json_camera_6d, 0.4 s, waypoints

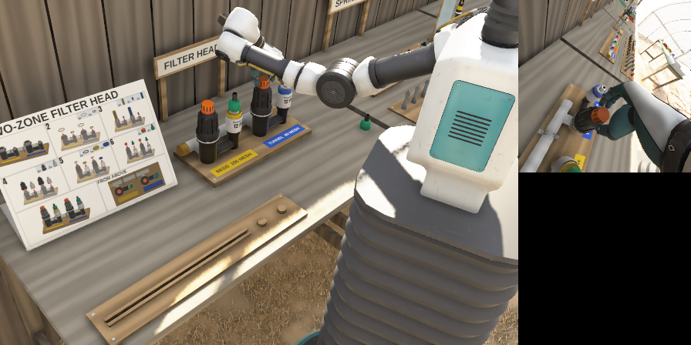R 13 -274 1523, -6 77 64, 77 -37 52, 36, tips 12 21 125, 24 70 126, 6 74 126, -10 42 57, -22 41 51. Base. Camera 987, 6 -76 -65
{"arm": {"position": [0.013, -0.274, 1.523], "rotation": [-0.631, -0.527, 0.570, 0.774, -0.369, 0.515], "gripper": 0.036, "thumb": [0.012, 0.021, 0.125], "index": [0.024, 0.070, 0.126], "middle": [0.006, 0.074, 0.126], "ring": [-0.010, 0.042, 0.057], "little": [-0.022, 0.041, 0.051]}, "base": [0.000, 0.000, 0.000]}

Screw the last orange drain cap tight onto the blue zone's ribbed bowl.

{"arm": {"position": [0.013, -0.273, 1.522], "rotation": [-0.987, -0.138, 0.079, 0.149, -0.628, 0.764], "gripper": 0.037, "thumb": [0.014, 0.021, 0.125], "index": [0.023, 0.073, 0.126], "middle": [0.006, 0.073, 0.126], "ring": [-0.010, 0.042, 0.064], "little": [-0.022, 0.040, 0.057]}, "base": [0.000, 0.000, 0.000]}
